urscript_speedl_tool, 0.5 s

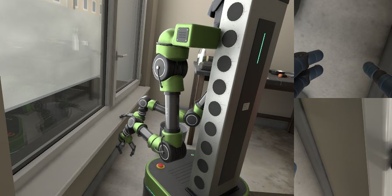R -86 629 1337, -70 67 25, -63 -74 22, 126, tips 0 -75 146, 12 74 147, -12 74 146. L -66 728 1115, 10 99 9, -98 9 19, 54, tips 0 36 145, 12 -35 146, -12 -35 147. Camera 967, 3 29 96, 100 -10 0

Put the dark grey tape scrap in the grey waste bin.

speedl(in_tool([-0.006, 0.067, 0.009, 0.16, 0.18, -0.17]), a=5) # right
rq_move(0) # right
set_thumb([0.000, 0.000, 0.000]) # right
set_index([0.000, 0.003, -0.001]) # right
set_middle([0.000, 0.006, -0.002]) # right
speedl(in_tool([0.000, 0.000, 0.000, 0.00, 0.00, 0.00]), a=5) # left
rq_move(145) # left
set_thumb([0.000, 0.000, 0.000]) # left
set_index([0.000, 0.000, 0.000]) # left
set_middle([0.000, 0.000, 0.000]) # left
